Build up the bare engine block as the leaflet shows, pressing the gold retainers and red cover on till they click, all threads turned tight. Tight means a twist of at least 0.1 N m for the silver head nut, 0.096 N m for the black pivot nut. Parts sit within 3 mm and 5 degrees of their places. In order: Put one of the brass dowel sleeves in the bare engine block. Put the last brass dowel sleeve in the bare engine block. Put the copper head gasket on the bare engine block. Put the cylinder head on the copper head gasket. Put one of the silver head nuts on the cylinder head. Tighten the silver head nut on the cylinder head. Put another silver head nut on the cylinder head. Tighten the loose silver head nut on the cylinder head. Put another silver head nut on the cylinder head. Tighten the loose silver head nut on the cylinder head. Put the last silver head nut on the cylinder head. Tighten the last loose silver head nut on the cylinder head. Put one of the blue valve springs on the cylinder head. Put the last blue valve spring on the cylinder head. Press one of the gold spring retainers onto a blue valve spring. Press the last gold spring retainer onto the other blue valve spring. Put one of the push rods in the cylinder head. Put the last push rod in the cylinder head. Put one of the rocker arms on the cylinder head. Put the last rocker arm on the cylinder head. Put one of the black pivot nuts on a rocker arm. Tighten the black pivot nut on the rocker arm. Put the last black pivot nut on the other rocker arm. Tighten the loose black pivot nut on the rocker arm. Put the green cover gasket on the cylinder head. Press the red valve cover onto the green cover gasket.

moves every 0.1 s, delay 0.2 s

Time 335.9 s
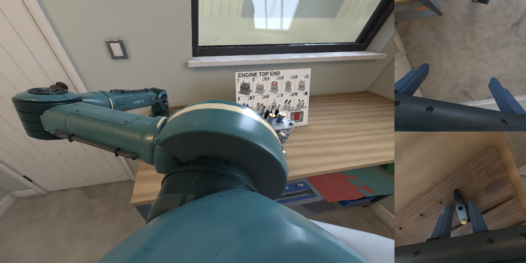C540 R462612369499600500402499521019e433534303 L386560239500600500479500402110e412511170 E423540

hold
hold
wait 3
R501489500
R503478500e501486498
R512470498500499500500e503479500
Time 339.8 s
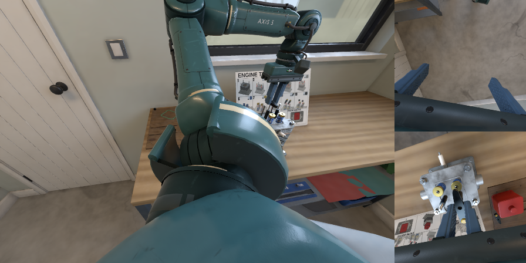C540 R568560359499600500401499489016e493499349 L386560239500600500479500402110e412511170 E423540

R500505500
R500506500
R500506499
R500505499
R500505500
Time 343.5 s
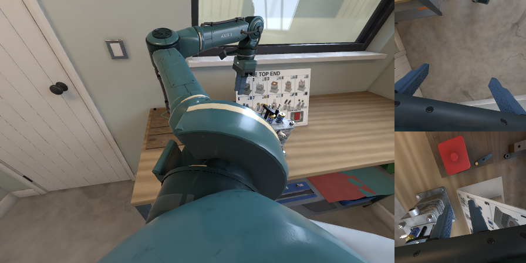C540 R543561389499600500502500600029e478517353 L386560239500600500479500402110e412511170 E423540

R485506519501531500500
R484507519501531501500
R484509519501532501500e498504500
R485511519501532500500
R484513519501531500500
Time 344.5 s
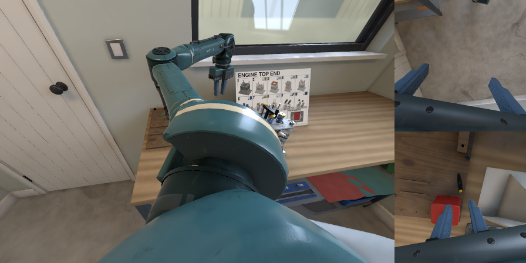C540 R528577408498600500589501545029e476528354 L386560239500600500479500402110e412511170 E423540

R499549500
R500544500500500500500
R500535500
R500525500
R500513500
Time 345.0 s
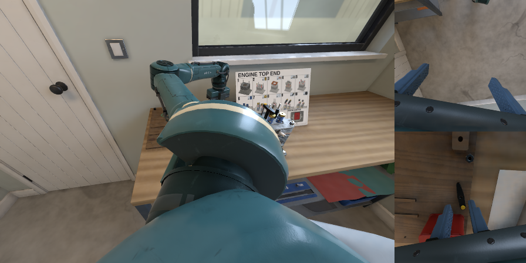C540 R527602409498600500591501542029e476536355 L386560239500600500479500402110e412511170 E423540

hold
hold
hold
R500504500500501500500
R501509500500503500500
R501511500500503500500
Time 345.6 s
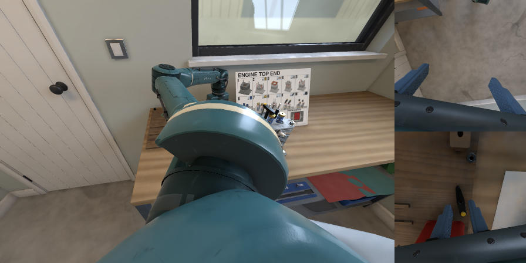C540 R527606409498600501591501541029e476537356 L386560239500600500479500402110e412511170 E423540

R500512500
R500510500
R500507500
hold
R500501500
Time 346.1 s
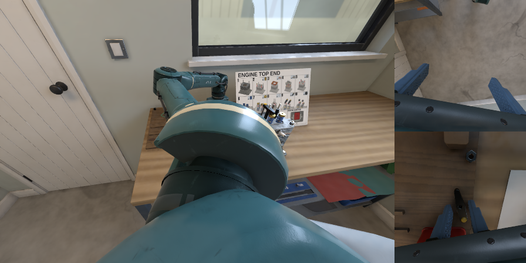C540 R527611409498600501592501539029e477539356 L386560239500600500479500402110e412511170 E423540

R500500500500500500471
hold
hold
hold
hold
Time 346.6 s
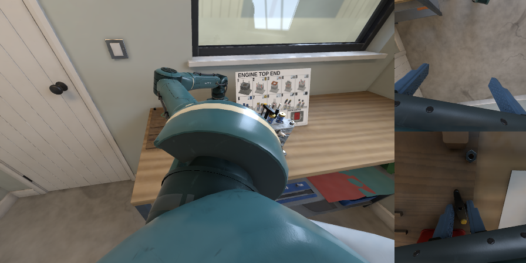C540 R527611409498600501592501539017e477539356 L386560239500600500479500402110e412511170 E423540

hold
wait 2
R500490500
R500477500
R500465500
R500456500e498483498
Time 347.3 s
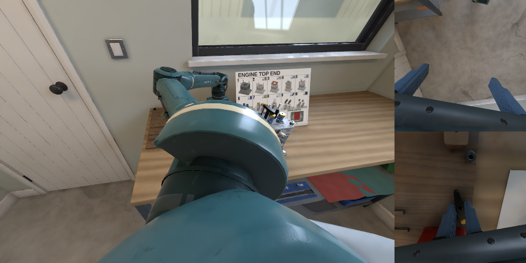C540 R527607409498600501592501539016e476538356 L386560239500600500479500402110e412511170 E423540

R500451499e499481498
R501448499e501481498
R502447498e503483499
R505449496500498500500e505482499
R509462491499487500500
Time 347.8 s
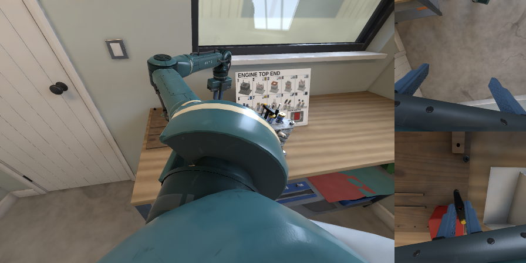C540 R528580409498600501592501539016e476529354 L386560239500600500479500402110e412511170 E423540

R514475486499475500500
R517484484499470500500
R519489483499469500500
R519491481499469500500
R519491481499469500500
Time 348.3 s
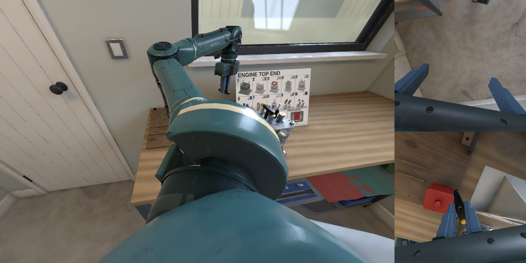C540 R535566401498600500567501574016e478522354 L386560239500600500479500402110e412511170 E423540

R519492482500469499500
R519493482500469499500e506491500
R519494482499469500500e507490500
R519495481499469500500
R519496482499468500500
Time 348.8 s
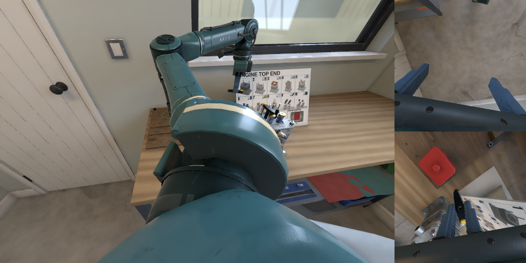C540 R546562391499600500514501599016e481518354 L386560240500600500479500402110e412511170 E423540

R519495482499468500500
R519494482500469500500
R519494482500469499500
R519494482500469499500
R519493482500469500500
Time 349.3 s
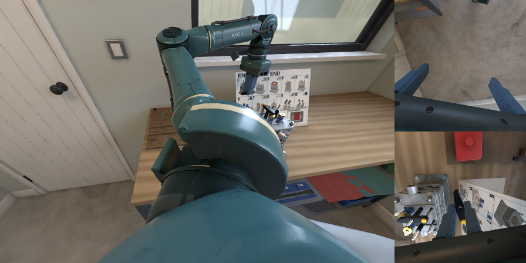C540 R557559380500600500450500587016e486515355 L386560239500600500479500402110e412511170 E423540

R519494481499469500500
R518495482499469500500
R518496482500469500500
R519497481500468500500e515489498
R519499482500469500500e515489497
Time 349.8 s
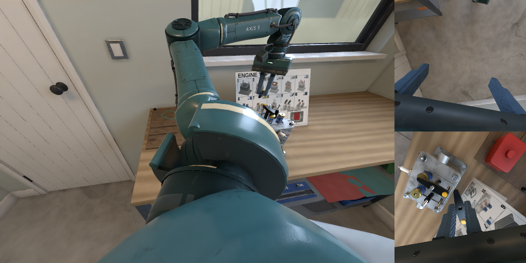C540 R567557371500600501413500550016e493510355 L386560239500600500479500402110e412511170 E423540

R519500482500469500500
R517501483500471500500
R515501485499474500500
R512503489499481500500
R508504493500487500500
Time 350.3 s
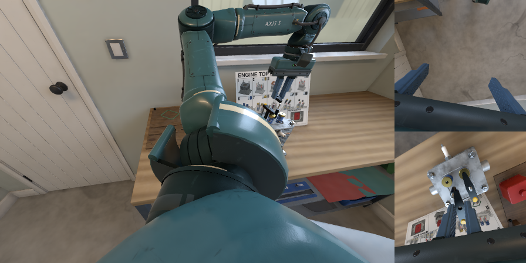C540 R576556362499600501400499496016e502505354 L386560239500600500479500402110e412511170 E423540

hold
R500500499
hold
R500500500
hold
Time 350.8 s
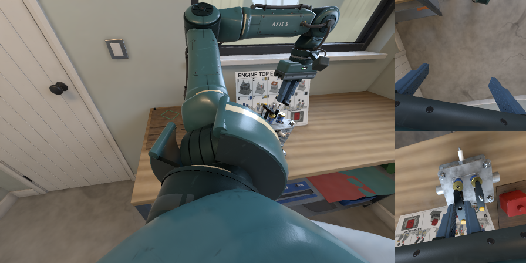C540 R578557360499600501401499485016e503505353 L386560239500600500479500402110e412511170 E423540

R499502500499500500500
R499504501498500500500
R499505501
R500506500
R500506499
R500506500
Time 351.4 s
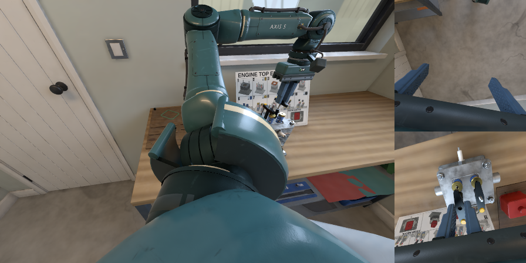C540 R578560360499600499401499485016e503506354 L386560239500600500479500402110e412511170 E423540

R500505500
R500505500
R500505500
R500506500
R500506500
